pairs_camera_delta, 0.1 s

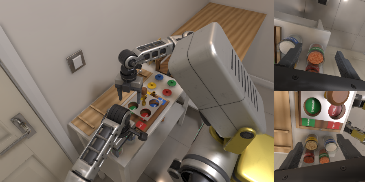R -33 38 804, 0 77 64, 96 17 -21, 76. L -54 221 705, 1 69 72, -59 59 -55, 76. Base. Camera 777, -2 -69 -72

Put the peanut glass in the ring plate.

R: position x=-33 y=+39 z=-6 rotation rx=-3.7 ry=-4.2 rz=-2.8 | L: position x=+0 y=+0 z=+0 | base forward=+0 left=+0 turn_left=+0.0
